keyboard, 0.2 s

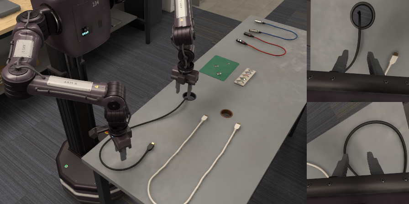R -121 895 719, 0 100 0, -48 0 88, 41. L 137 873 1050, 0 100 0, 89 0 -45, 42. Base. Camera 956, 0 66 75, 100 0 0

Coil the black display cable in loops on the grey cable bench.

R> d31 r2 s3 q4 L> d3 f5 w3 e3
